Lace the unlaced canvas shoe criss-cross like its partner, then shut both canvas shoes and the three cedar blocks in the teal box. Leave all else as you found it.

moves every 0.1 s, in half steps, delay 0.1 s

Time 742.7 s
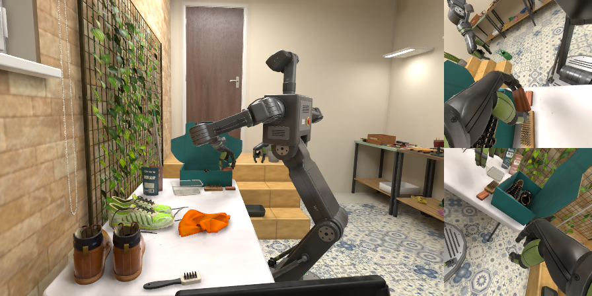C508 R559582704501600491400500494014t515526624i515568625m506543574r490540566l478539560e652504717 L505579639500600499422499438056t515490624i524420625m506419625r490458556l478458551e473525551

L494500616502418501500
L494500616502416501500
L492500616502416501500
L494506610502420501500
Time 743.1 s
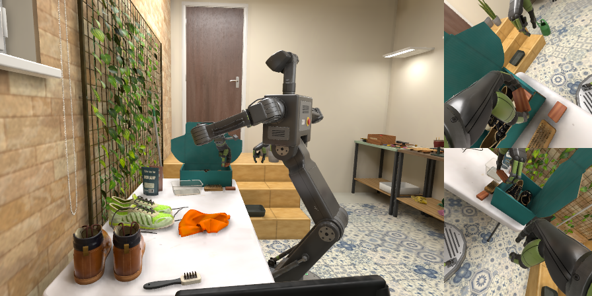C508 R559582705501600491400500494014t515526624i515568625m506543574r490540566l478539560e652505716 L504579664501600499471500404056t515490624i524420625m506419625r490458556l478458551e473527567

L496528581501442503500
L497556547501464503500
L496580518
L499590502499494502500
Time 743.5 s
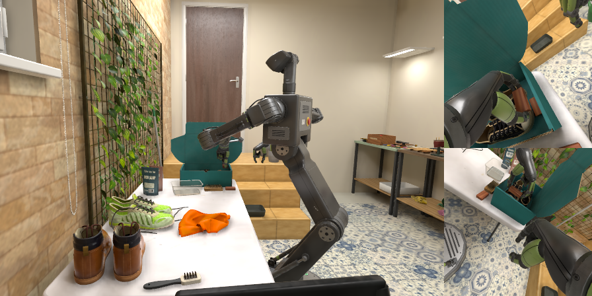C508 R559582705501600491400500494014t515526624i515568625m506543574r490540566l478539560e652505716 L503586681501600500508500400056t515490624i524420625m506419625r490458556l478458551e480534582

L499584496
L501570496
L499552496
L501536496t501490500i499505500m500504500r500499500
